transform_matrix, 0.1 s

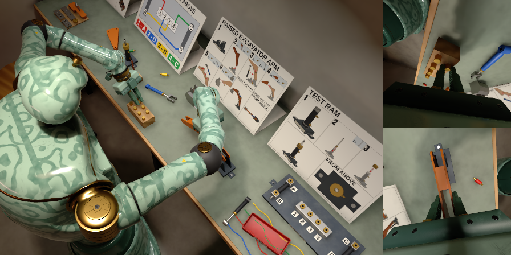R 519 -29 105, 1 -17 -99, -99 -11 0, 26. L 376 301 62, 18 -47 -86, 93 37 0, 13. Base. Camera 93 -598 1267, 28 46 -84, 85 -52 0
right matrix: 0.112 -0.994 0.015 0.519 -0.980 -0.113 -0.167 -0.029 0.167 0.004 -0.986 0.105; gripper: 0.026
left matrix: -0.319 0.930 0.182 0.376 0.804 0.367 -0.468 0.301 -0.502 -0.002 -0.865 0.062; gripper: 0.013
base: 0.000 0.000 0.000

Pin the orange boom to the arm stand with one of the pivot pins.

right matrix: 0.112 -0.994 0.014 0.519 -0.980 -0.113 -0.165 -0.028 0.166 0.004 -0.986 0.106; gripper: 0.016
left matrix: -0.318 0.930 0.184 0.376 0.804 0.368 -0.466 0.301 -0.501 0.000 -0.865 0.071; gripper: 0.000
